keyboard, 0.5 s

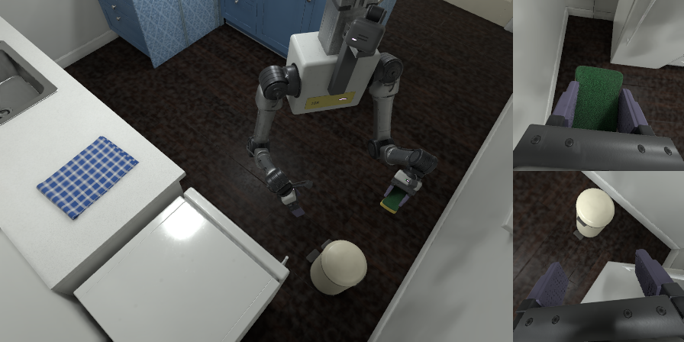R 220 1196 521, 57 79 -23, 5 -32 -95, 94. L 579 1075 497, -44 70 -56, -74 7 67, 52. Base. Camera 2051, 3 87 49, 100 -4 0

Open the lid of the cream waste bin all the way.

L> x2 B 44 33 8.0
